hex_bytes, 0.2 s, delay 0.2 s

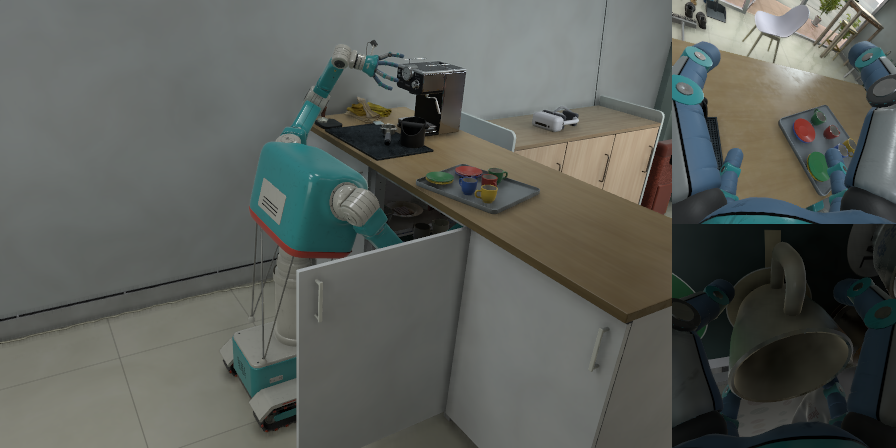R 581 1088 1877, 32 95 -4, 92 -32 -24, 98, tips 0 -55 123, 55 0 123, 0 56 123, -56 0 123. L 239 439 2265, 97 24 -2, 23 -95 -23, 120, tips 0 67 123, 66 0 123, 0 -66 123, -67 0 123. Base. Camera 1618, 1 43 90, 100 -3 0

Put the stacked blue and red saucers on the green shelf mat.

7F380075D72196684537F8008008008008008008008008008008008008008008008008008000C9800800800800800800800800800800800800800800800
